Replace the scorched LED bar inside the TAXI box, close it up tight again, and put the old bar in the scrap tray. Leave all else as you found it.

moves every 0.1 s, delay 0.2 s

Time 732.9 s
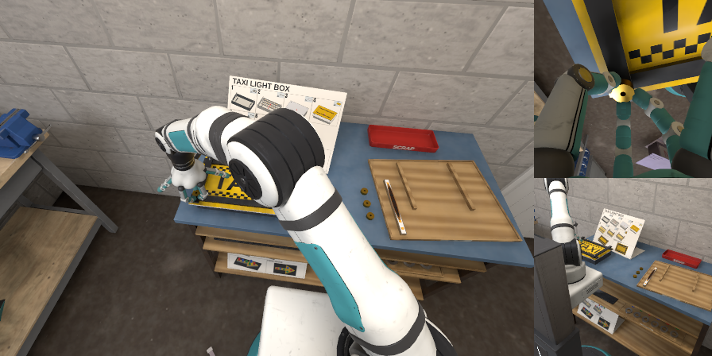C552 R442674371500600500507500400020t500482646i607465634m511515646r490515645l393465634e503558307 E508553

R501498499500552500500i494502504m493490494l505502504
R501498499500552500500i494502504
R501498499500553500500i493502504r507490494
R501498499501553500500i493502504
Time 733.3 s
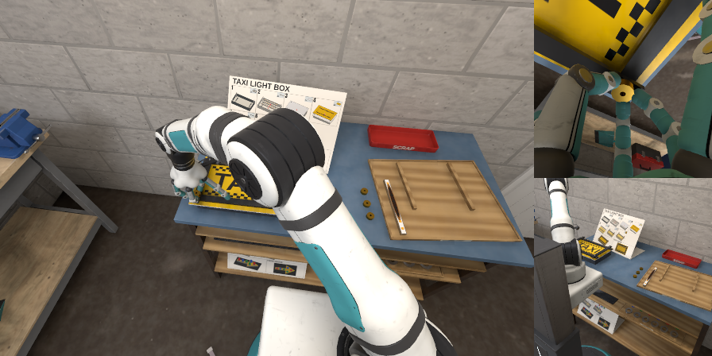C552 R442674371500600500435500424020t500482646i600468639m510515646r489515646l399467639e502559307 E508553

R501498499501552500500i493502504
R501498499500552500500i494502503
R501498499500552500500
R501498499500552500500
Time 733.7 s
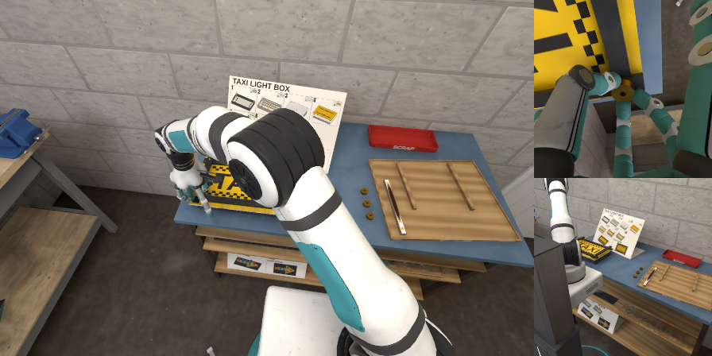C552 R442674371501600500400501491020t500482646i592470644m511515646r490515646l400468640e502559307 E508553

R501498499500552501500
R501498499501553501500
R501498499501553500500
R500498499500552500500
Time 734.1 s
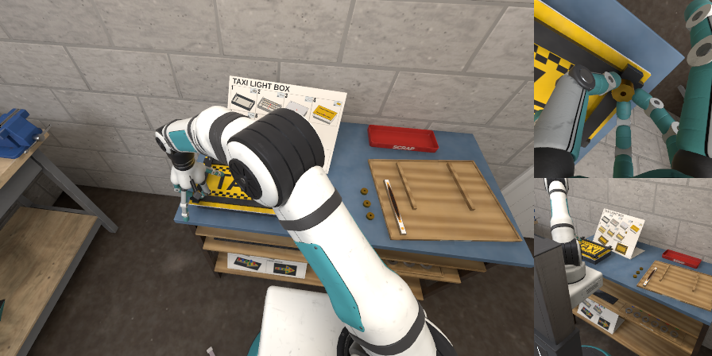C552 R442674371500600500423500563020t500482646i590471645m511515646r490515646l400468640e503558307 E508553

R500498499500552500500
R501498499500552500500
R501498499501552501500
R501498499501552501500
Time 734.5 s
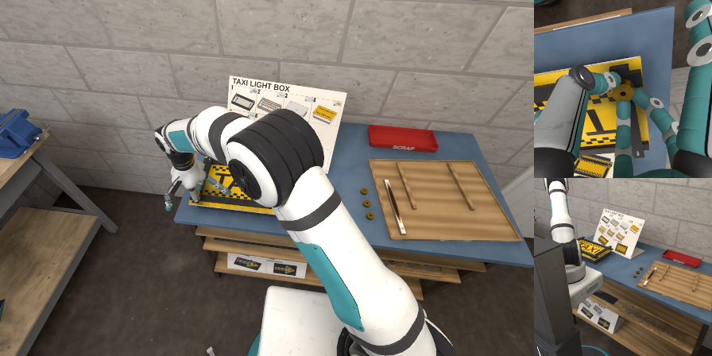C552 R442674371501600500489500599020t500482646i590471645m511515646r490515646l400468640e502559307 E508553

R501498499500552500500
R501498499500553500500
R501498499500553500500
R501498499501552500500
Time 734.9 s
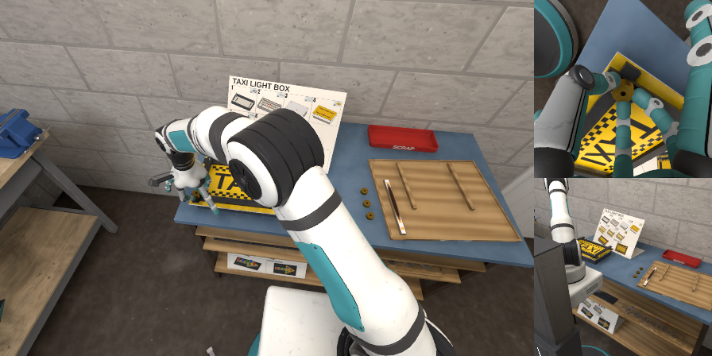C552 R442674371501600500562500579020t500482646i590471645m511515646r490515646l400468640e502559307 E508553

R501498499501552500500
R501498499501552500500
R501498499500552501500
R501498499500552501500
